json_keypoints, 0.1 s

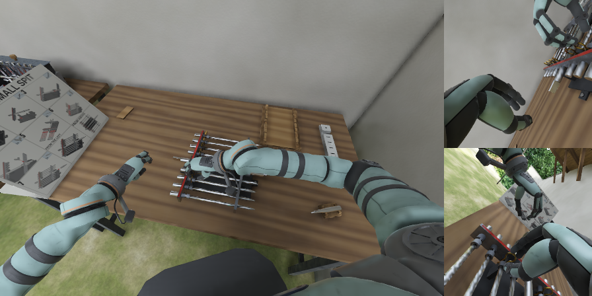R 407 -19 110, 15 26 -95, 47 83 30, 18, tips 12 24 104, 17 55 106, 4 55 105. L 466 124 136, 60 -16 -78, -57 61 -56, 18, tips 12 -24 104, 17 -54 105, 3 -55 105. Base. Camera 109 -20 613, 60 -17 -78, -25 -97 2
{"right": {"points": [389.0, -50.9, 224.5, 397.7, -35.1, 104.3, 415.7, -3.5, 115.8], "thumb": [12.4, 24.1, 104.4], "index": [17.3, 54.7, 105.8], "middle": [3.6, 54.8, 105.5]}, "left": {"points": [394.4, 142.8, 230.7, 455.4, 135.5, 125.8, 477.2, 112.2, 147.1], "thumb": [12.4, -23.8, 104.0], "index": [17.4, -54.4, 105.1], "middle": [3.2, -55.2, 105.0]}, "base": [0.0, 0.0, 0.000]}

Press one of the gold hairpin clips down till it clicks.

{"right": {"points": [392.9, -53.0, 224.0, 400.3, -36.6, 103.9, 416.1, -3.9, 115.3], "thumb": [12.4, 23.9, 104.4], "middle": [3.6, 54.8, 105.6]}, "left": {"points": [394.7, 142.9, 230.7, 455.5, 135.5, 125.8, 477.3, 112.2, 147.0], "thumb": [12.2, -23.7, 104.0], "index": [17.4, -54.8, 104.8], "middle": [3.2, -55.0, 105.0]}}
